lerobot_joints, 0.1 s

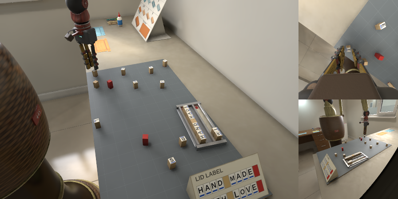R joints -56 33 45 86 0 16 8, 318 424 76, 0 0 -100, 75 -67 0, 28. Torso joints 413. Camera 443 -407 522, 14 75 -65, 98 -20 -2
{"j1.pos": -55.9, "j2.pos": 32.6, "j3.pos": 44.9, "j4.pos": 85.8, "j5.pos": -0.1, "j6.pos": 16.4, "j7.pos": 7.7, "grip.pos": 21, "t1.pos": 412.6}

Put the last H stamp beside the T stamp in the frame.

{"j1.pos": -55.8, "j2.pos": 34.0, "j3.pos": 45.2, "j4.pos": 84.8, "j5.pos": 0.0, "j6.pos": 15.5, "j7.pos": 7.6, "grip.pos": 21, "t1.pos": 412.6}
